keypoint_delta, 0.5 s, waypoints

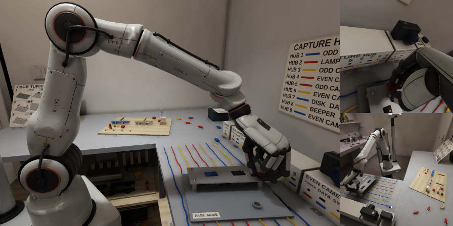R 281 319 439, -1 100 2, 78 2 -63, 13, tips 18 49 175, 34 85 177, 8 81 176, -14 61 80, -31 59 72. Base. Camera 380, 0 27 96, 100 0 0

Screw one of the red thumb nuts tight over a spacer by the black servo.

R502502499512499496485499502t513529489i497486495m500492496r500500500l501500501 B500500500
